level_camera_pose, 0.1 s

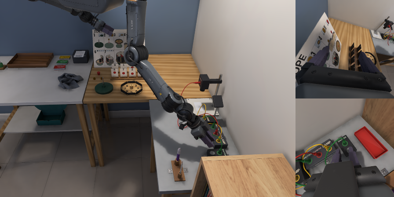R 324 808 692, 66 71 -25, -35 0 -94, 27. L -262 603 1572, 85 52 -3, 3 -10 -99, 94. Base. Camera 897, 1 62 79, 100 -2 0
R581702423566571475465500406027 L435651643585552497503490401094 B500500500

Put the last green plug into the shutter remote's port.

R572696426566571475465500406045 L434651643
